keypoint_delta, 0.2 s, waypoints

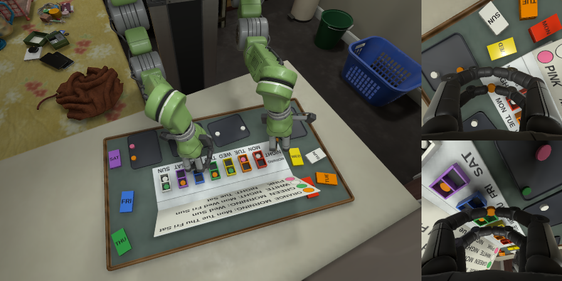R -17 613 277, 31 95 -7, 25 -1 97, 11, tips 18 -14 130, 18 13 131, -18 7 130, -18 -6 130. L 230 613 342, 31 95 -7, -25 1 -97, 0, tips 18 8 130, 18 -5 130, -18 -13 131, -18 13 131. Base. Camera 666, 0 87 49, 100 0 0

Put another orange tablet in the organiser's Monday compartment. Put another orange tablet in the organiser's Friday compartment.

R501504469504498505500498484t500502499i500495498m500496498r500504498 L471503464501498489505498497t500498499i500504498m500503498r500497498 B500500500
